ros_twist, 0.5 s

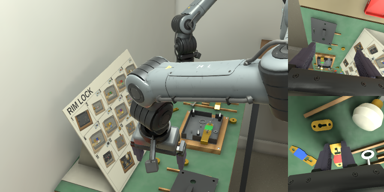R 408 -281 12, -1 0 -100, -98 19 0, 26. L 321 378 207, 1 -38 -93, 100 1 1, 94. Base. Camera 124 1078 826, 27 -81 -52, -95 -31 -2

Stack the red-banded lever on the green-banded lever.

right_twist: {linear: {x: -0.017, y: 0.034, z: 0.141}, angular: {x: 0.02, y: -0.01, z: 0.40}}
right_gripper: {position: 0.001}
left_twist: {linear: {x: 0.000, y: 0.000, z: 0.000}, angular: {x: 0.00, y: 0.00, z: 0.00}}
left_gripper: {position: 0.094}
cmd_vel: {linear: {x: 0.000, y: 0.000}, angular: {z: 0.000}}
